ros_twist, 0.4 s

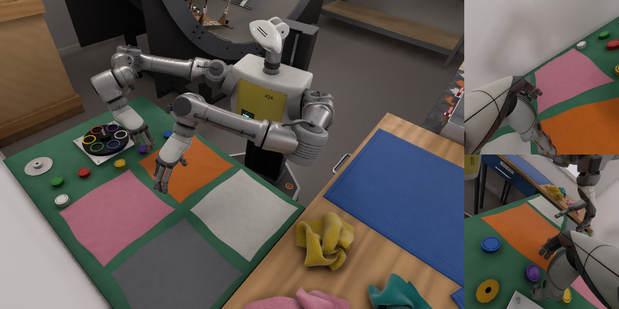R 540 -283 869, 0 0 -100, 17 98 0, 66, tips 12 11 134, 25 93 135, 6 93 135, -11 44 71. L 624 -72 905, 0 0 -100, -100 0 0, 104, tips 9 10 133, 25 -112 135, 7 -113 135, -11 -113 131. Base. Camera 1041 351 1593, -62 -32 -71, -50 86 6

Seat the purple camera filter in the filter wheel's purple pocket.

right_twist: {linear: {x: 0.000, y: 0.002, z: -0.017}, angular: {x: 0.00, y: 0.00, z: 0.00}}
right_gripper: {position: 0.050}
right_thumb: {thumb_x: 0.004, thumb_y: 0.010, thumb_z: 0.001}
right_index: {index_x: 0.000, index_y: -0.010, index_z: 0.000}
right_middle: {middle_x: 0.001, middle_y: -0.009, middle_z: 0.000}
right_ring: {ring_x: 0.000, ring_y: 0.000, ring_z: 0.001}
left_twist: {linear: {x: 0.000, y: 0.000, z: 0.000}, angular: {x: 0.00, y: 0.00, z: 0.00}}
left_gripper: {position: 0.104}
left_thumb: {thumb_x: 0.000, thumb_y: 0.000, thumb_z: 0.000}
left_index: {index_x: 0.000, index_y: 0.000, index_z: 0.000}
left_middle: {middle_x: 0.000, middle_y: 0.000, middle_z: 0.000}
left_ring: {ring_x: 0.000, ring_y: 0.000, ring_z: 0.000}
cmd_vel: {linear: {x: 0.000, y: 0.000}, angular: {z: 0.000}}
